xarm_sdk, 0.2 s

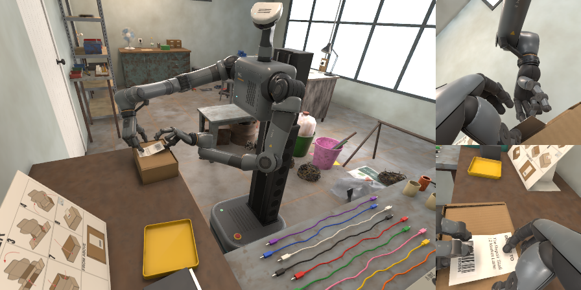R 618 -45 96, -40 0 -91, 52 83 -23, 31, tips 17 13 124, 26 78 125, 6 44 75, -13 40 66. L 540 -20 108, 93 6 -37, -37 -3 -93, 36, tips 17 -24 122, 26 -77 124, 6 -77 125, -13 -41 63. Base. Camera 686 891 614, -38 -78 -49, -91 41 4
right.set_servo_cartesian([617.5, -45.2, 96.0, -166.1, -19.6, 143.3])
right.set_gripper_position(272)
right.move_thumb(16.9, 13.3, 123.5)
right.move_index(26.3, 77.7, 125.2)
right.move_middle(5.6, 43.5, 74.6)
right.move_ring(-13.1, 39.9, 66.3)
left.set_servo_cartesian([539.6, -20.0, 108.4, -111.9, -0.5, -86.3])
left.set_gripper_position(321)
left.move_thumb(17.0, -24.5, 122.5)
left.move_index(26.3, -77.1, 124.4)
left.move_middle(5.6, -77.5, 124.5)
left.move_ring(-13.2, -41.0, 63.3)
base.move(0.0, 0.0, 0.0)

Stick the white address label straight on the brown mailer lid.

right.set_servo_cartesian([617.9, -46.6, 86.4, -164.8, -19.5, 142.9])
right.set_gripper_position(318)
right.move_thumb(16.8, 13.8, 123.5)
right.move_index(27.3, 88.6, 125.4)
right.move_middle(5.6, 43.6, 74.1)
right.move_ring(-13.2, 39.9, 66.3)
left.set_servo_cartesian([538.9, -20.8, 96.2, -112.3, 0.0, -86.4])
left.set_gripper_position(621)
left.move_thumb(18.1, 7.8, 119.9)
left.move_index(26.8, -79.7, 124.3)
left.move_middle(5.6, -80.2, 124.2)
left.move_ring(-13.3, -40.5, 66.1)
base.move(-0.1, 0.0, 0.0)
